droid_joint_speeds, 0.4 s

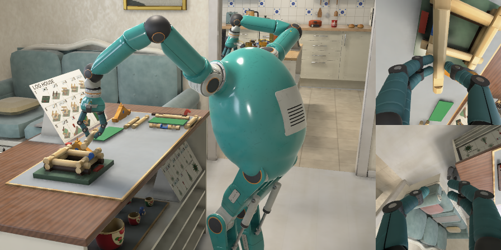R joints 117 111 -75 123 101 -92 -51, 405 -399 285, 27 -12 -95, 1 99 -12, 32, tips 0 -25 145, 12 24 147, -12 24 147. L joints 34 137 -56 105 -48 49 20, 304 607 145, 6 7 -100, 78 62 9, 17, tips 0 18 145, 12 -16 146, -12 -15 146. Torso joints 434. Base. Camera -1005 1530 669, 63 -71 -30, -75 -66 -1

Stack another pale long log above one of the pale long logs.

[0.00, 0.00, 0.00, 0.00, 0.00, 0.00, 0.00, 0.75, 0.000, 0.000, 0.000, 0.000, 0.000, 0.000, 0.000, 0.000, 0.000, 0.16, -0.12, -0.07, -0.11, -0.04, 0.16, -0.73, 0.98, 0.000, 0.000, 0.000, 0.000, 0.000, 0.000, 0.000, 0.000, 0.000, 0.000, 0.000, 0.000, 0.000]
